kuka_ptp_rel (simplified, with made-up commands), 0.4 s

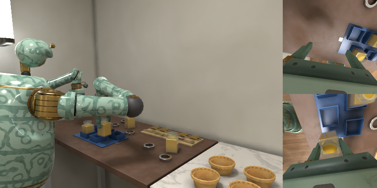R joints 92 33 -74 118 136 -130 37, 420 -112 112, 0 -1 -100, 100 8 0, 56. L joints 92 48 -65 108 144 -140 113, 481 236 153, 0 -1 -100, 0 -100 1, 110. Torso joints 269. Base. Camera -269 -1011 435, 73 67 -14, 67 -74 -2

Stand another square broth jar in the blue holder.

R: PTP_REL {A1 0.56, A2 -10.91, A3 -2.69, A4 -8.66, A5 -3.44, A6 2.24, A7 5.74}
R: GRIP(45.5)
L: PTP_REL {A1 -0.35, A2 -0.16, A3 0.04, A4 -0.08, A5 -0.34, A6 0.07, A7 -0.07}
SET_torso({t1 1.7})
